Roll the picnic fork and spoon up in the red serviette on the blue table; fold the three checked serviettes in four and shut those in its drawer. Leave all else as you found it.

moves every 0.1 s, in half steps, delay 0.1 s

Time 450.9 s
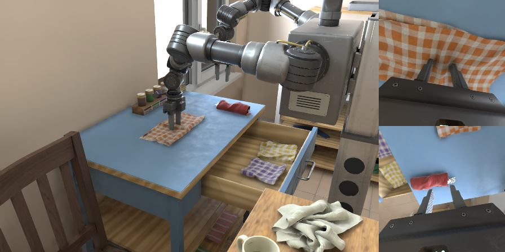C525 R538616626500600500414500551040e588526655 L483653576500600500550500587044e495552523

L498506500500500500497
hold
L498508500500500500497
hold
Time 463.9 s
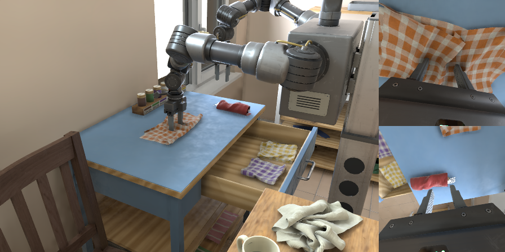C525 R538616626500600500414500551040e588526655 L484653576499600500550500587062e495552523

L502502498500500500511
hold
L502502500500500500511
L502502500
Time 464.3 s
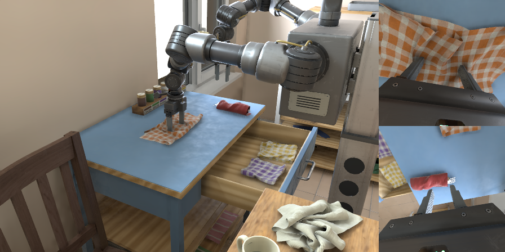C525 R538616626500600500414500551040e588526655 L484653575499600500550500587085e494552522

L502502500500500500512
L502502498
L502502498
hold
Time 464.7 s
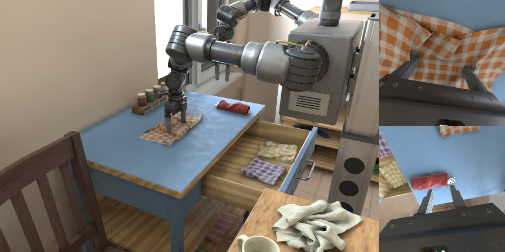C525 R538616626500600500414500551040e588526655 L484653575499600501550500587108e494552522

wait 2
L504502497
hold
L502502500
hold
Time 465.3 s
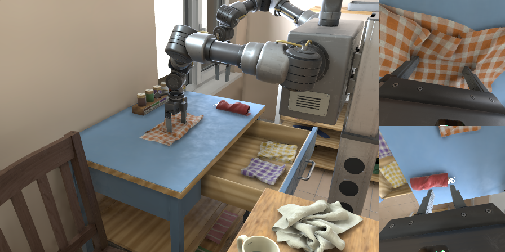C525 R538616626500600500414500551040e588526655 L484653575499600501550500587108e494552522

hold
R476508492501498504490 L500482498498500498500
R451514485501498508500 L500464498
R440518481504500510500 L498452498
R440520479504500510500 L493456495500500498460
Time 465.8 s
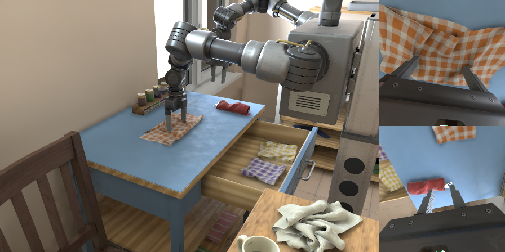C525 R531618624497600501413497550032e584527653 L484648575500600499550501587108e494550522

R434526478502500510470 L482472489500500498460
R428532477502500510500 L466488479500500500460
R424536477504500510500 L460498474
R423538475504500510500 L460498474500500500460
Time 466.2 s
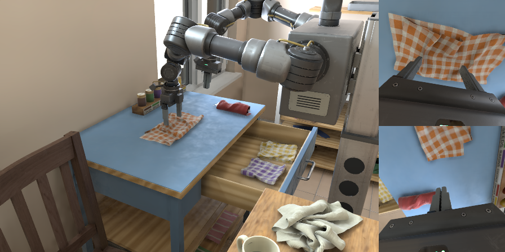C525 R519623620491600502414491550002e575532647 L481643572500600499550500587093e493545519

R425538475504500510500 L460496474500500500460
R426536477502500512500e456528454 L459496472500500500460
R426536479502500512500 L462496474500500500460
R424536477504500510500 L460496474500500500460e489510481
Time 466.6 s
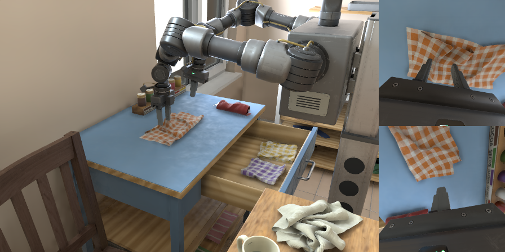C525 R500632615483599504415483550000e564539637 L471643566501600499550500587040e491545514

R423538475504500510500 L460498474500500500467
R426540477502500510500 L460504474
R438552481 L461526482
R451564485 L466548491e495552505
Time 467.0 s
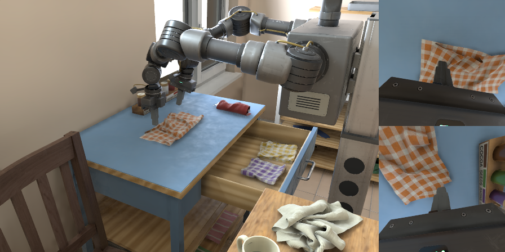C525 R484641610478597506416478549000e555548625 L462643560501600500550500587000e489547511

R472558490 L481552495
R489542496 L493540497
R500520500 L500518500
hold
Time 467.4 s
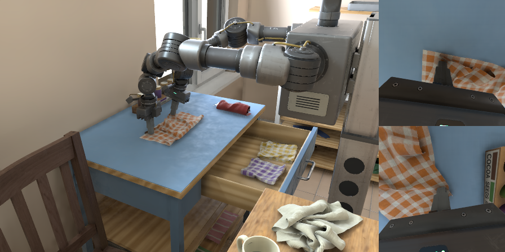C525 R479652608477597506416478549000e551559616 L458653559501600499550500587000e488556512

hold
L500500500
hold
R500500500
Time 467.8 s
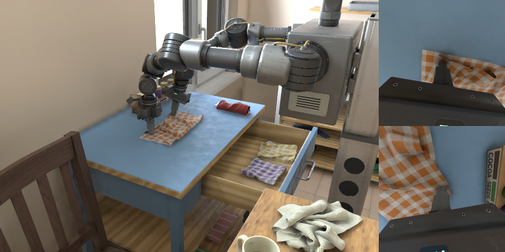C525 R479652608477597506416477549000e551560616 L458653560501600500550500587000e488557512

L502500500
R500502500 L500502500
hold
R500502500 L500502500
R500502500
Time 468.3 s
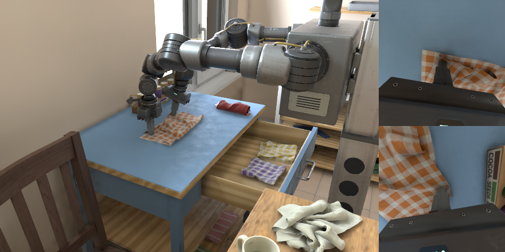C525 R479652608477597506416477549000e551560616 L458653560501600500550500587000e488557512

hold
R500502500 L500502500
R505504503 L497502496
R509504507 L495502493
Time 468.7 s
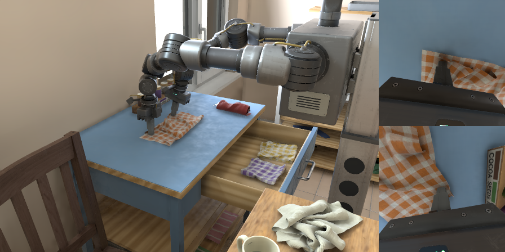C525 R479653608477597506416477549000e551560616 L458653560501600500550500587000e488557512

R513504508 L492502489
R513504508 L492502489
R515504506 L492502489
R515506506 L490502489
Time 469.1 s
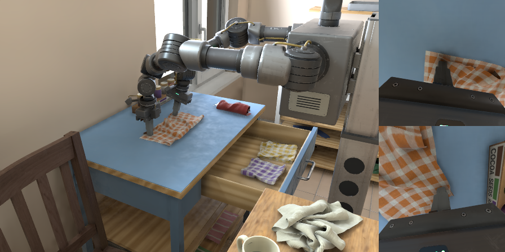C525 R482653609477597506416477549000e552559619 L457653558501600500550500587000e488557511

R513506508 L490502489
R515506508 L492502489
R515506508 L492502489
R515506508 L490502489
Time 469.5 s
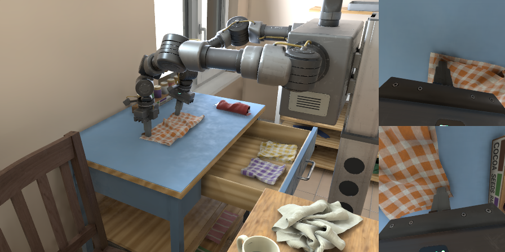C525 R484653610476597506416477549000e554559623 L456653556501600500550500587000e487557509

R515506508 L490502489
R515506508 L493502491
L495502495
hold
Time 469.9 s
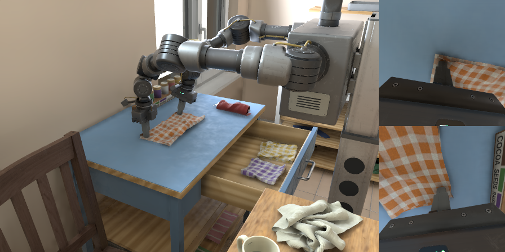C525 R487653612476597506416477549000e555558626 L454653554501600500550500587000e487557508

hold
hold
R502478502502500500500 L500478500
R507452503502500498530 L502456498500500502540
R526434510499500496500 L513454492500500502540
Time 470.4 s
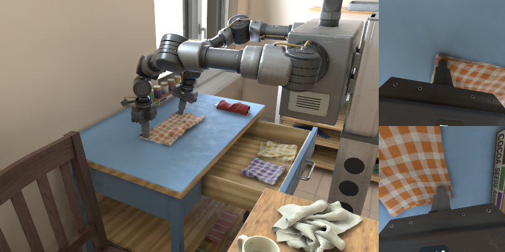C525 R488652612477597506416477549000e556557627 L453652553501600500550500587000e486556508

R551432516499500492500 L524468482500500500540
R562434523498500490500 L529478479500500500540
R564436524496500488500e537444541 L529482479502500500534
R562436523496500488500e538444537 L525490480504500497500
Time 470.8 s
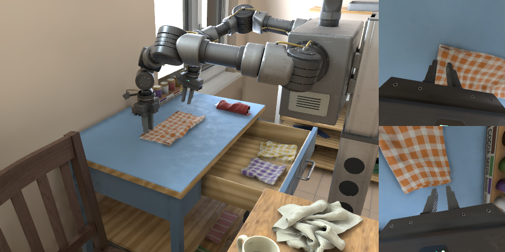C525 R495639614480598506415480549022e561546634 L457645551500600500550500587023e484549501

R566436522496500488508e540446534 L522494482503500495500
R578450522496500488500e545458540 L522498484505500495500
R589464523496500488500e554464546 L520500485506500497500
R593472524496500488500 L513500490504500497500
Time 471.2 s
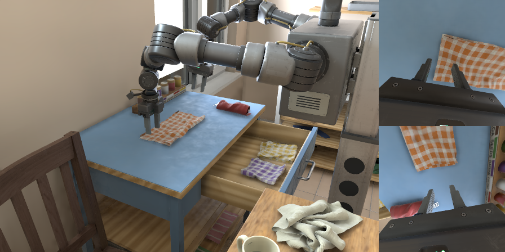C525 R509626619488599504414488550038e570534643 L462643547501600502550497587050e482547493

R594474522496500488500 L506500497
R596474521498500486500
R590474520498500488500
R557484513
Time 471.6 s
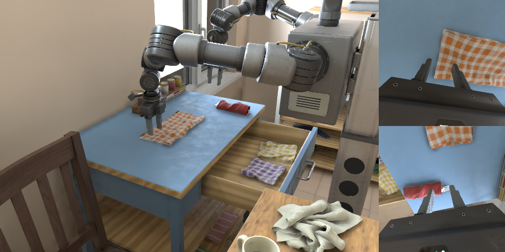C525 R531619625497600502413496550038e583529653 L464643545503600505550495586050e482547490

hold
R502500500499500496500
hold
hold
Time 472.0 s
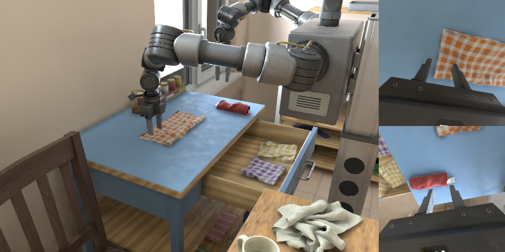C525 R538617627500600501413500550038e588527656 L464643545503600504550495586050e482547490

L504518501
L505536505
L503544506498500502500
L503542506
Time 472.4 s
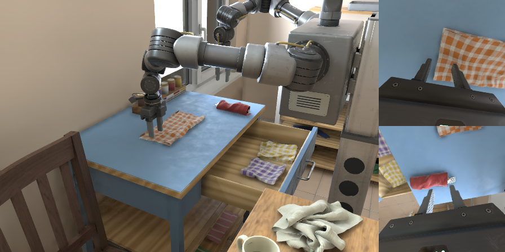C525 R538617627501600501413500550038e587527656 L465646545503600504550495586050e482549491

L503526504
hold
hold
hold
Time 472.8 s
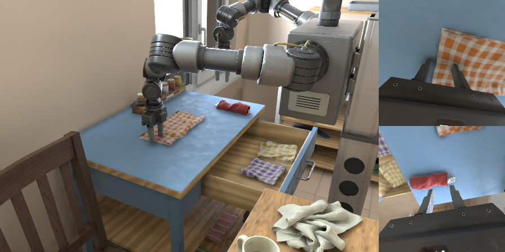C525 R538617627501600501413500550038e587527656 L465653546502600504550496586050e482553493

L500500500
L500502500
L502506500
L500506500
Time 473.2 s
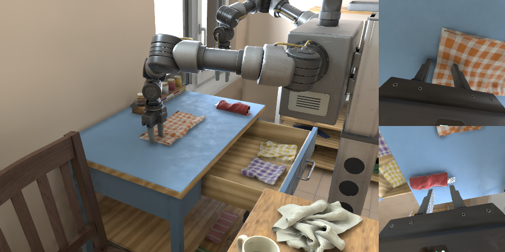C525 R538617627501600501413500550038e587527656 L465653546502600504550496587050e482553493

L500506500
L500506500
L500508500
hold
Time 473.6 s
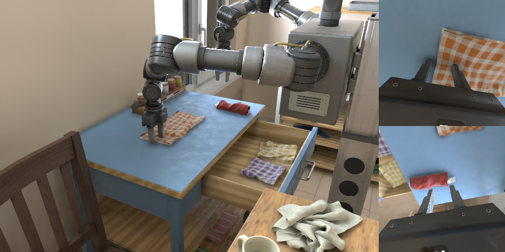C525 R538617626501600501413500550038e587527656 L465653546502600504550496587050e482554493

L502508500500500500493
hold
L503506504502500498489
L505506507
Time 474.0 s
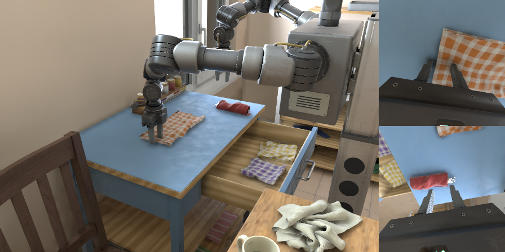C525 R538617626501600501413500550038e587528656 L465654546501600503550497587039e482554493

L505506509502500500494
L507506509
L505506507502500498495
L505506505
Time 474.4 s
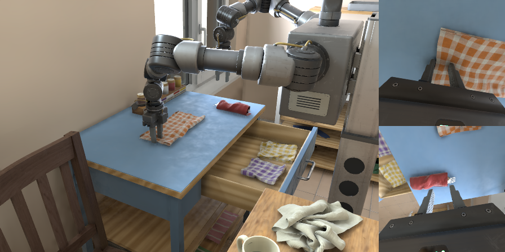C525 R538617626501600501413500550038e587528656 L466654547501600503550497587029e482554494

L505506505502500500494
hold
L503508504500502500495
L505508505
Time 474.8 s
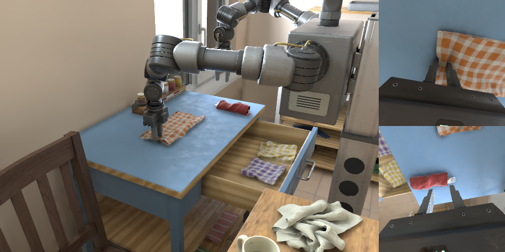C525 R538617626501600501413500550038e587527656 L466653548501600504550496587018e482554494

L503506504500500498495
L505508505
L503508504500500500494
L505508505500500500494
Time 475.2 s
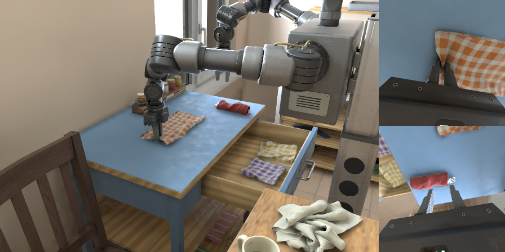C525 R538617626501600501413500550038e587527656 L467653549502600504550495586007e482554495

L505506505
R498502500
L505508505
hold
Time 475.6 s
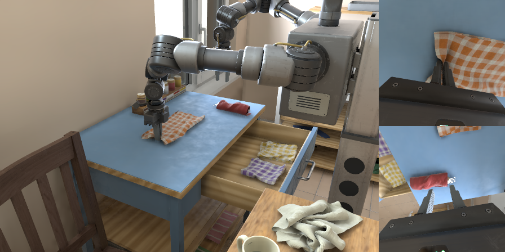C525 R538617626501600501413500550038e587528656 L467653549502600504550496587005e482554495

L505506503500500500490
hold
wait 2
L502502502
L503504504502502498500
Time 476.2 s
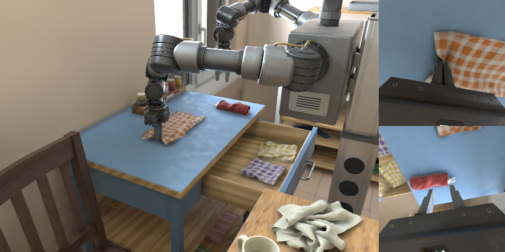C525 R538617626501600501413500550038e587528656 L467653549501600504550496587003e482554496

L503504504
L503500504
L505490505500500498500
L505478507
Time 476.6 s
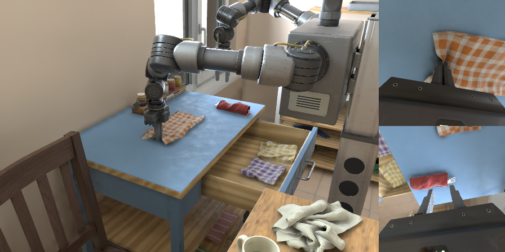C525 R538617626501600501413500550038e587528656 L467653550502600504551495586002e482554496

L505470507
L503466508
L506462513
L511460517
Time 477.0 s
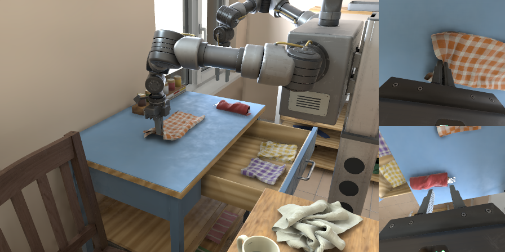C525 R538617626501600501413500550038e587528656 L468647552503600504550495586002e483551496

L511456521
L511458519
L508474511
hold
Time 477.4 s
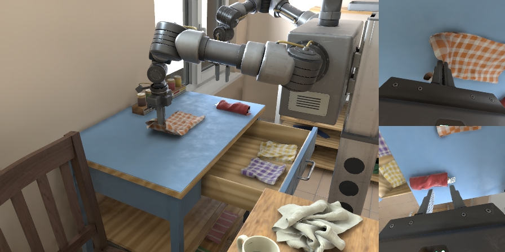C525 R538617627501600501413500550038e587528656 L470638556503600504550495586002e484545498

L500500500
hold
hold
hold
L509480517498500502500
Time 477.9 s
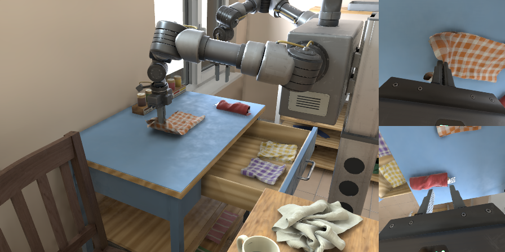C525 R538617626501600501413500550038e587528656 L471638556503600504550495586002e484545498

L519462533496500503500
L525452543495500505500
L525456543495500505500
L527466546496500503500
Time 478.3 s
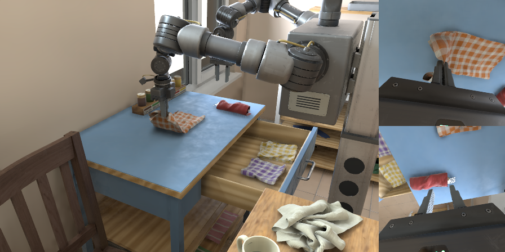C525 R538617626501600501413500550038e587528656 L474631562501600502550498586002e487541504

L530476550
L531480554
L531482554
L533496554
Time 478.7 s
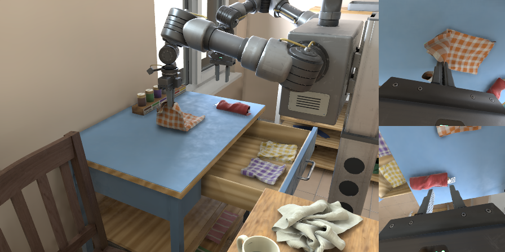C525 R538617626501600501413500550038e587528656 L480625572500600500550500586002e493537515

L533510554
L531518554
L531520554
L528528548
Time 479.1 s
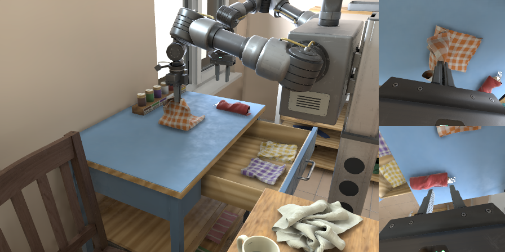C525 R538617626501600501413500550038e587528656 L487626584500600500550500586002e499540526

L525538543
L522544539
L522540535
L514526522
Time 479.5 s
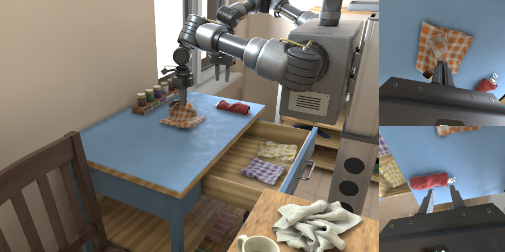C525 R538617627501600501413500550038e587528656 L492634594500600500550500586002e506546536

hold
hold
L500498498
hold
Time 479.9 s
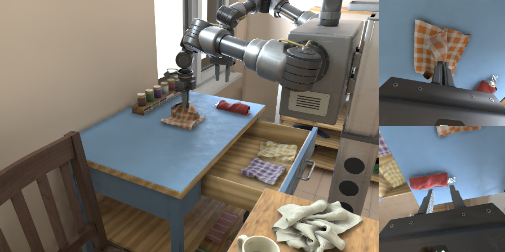C525 R538617627501600501413500550038e587528656 L494637597500600500550500586002e509549539

hold
L505512509
L509524517
L511530521
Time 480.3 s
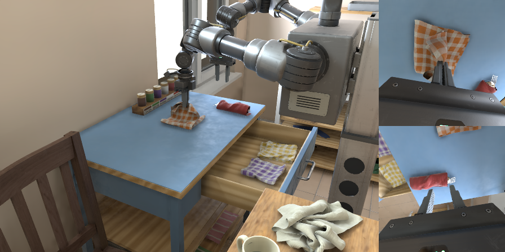C525 R538617626501600501413500550038e587528656 L495638597500600500550500586002e509550540

L511530519500498500500
L511534517
L510534515502500500527
L513522520511500494500
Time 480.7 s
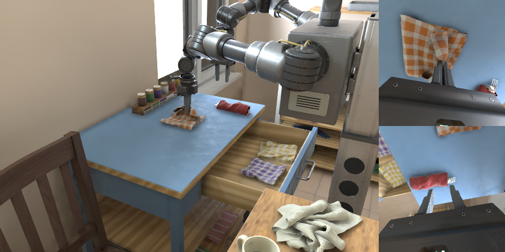C525 R538617627501600501413500550038e587528656 L497645602500600500550500587002e514556545

L514508526522500486540
L515498530528500484540
L517494532528500484540
L519492531528500486534
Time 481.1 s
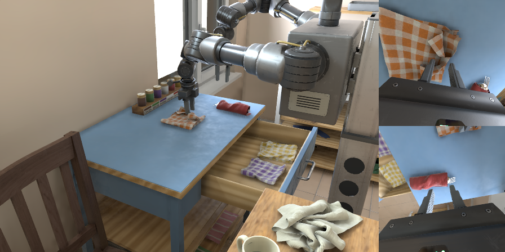C525 R538617627501600501413500550038e587528656 L500647607508599513549484586042e509559540

L519494529524500486500
L516496528517500491500
L516500528509500495500
L519500529506500497500
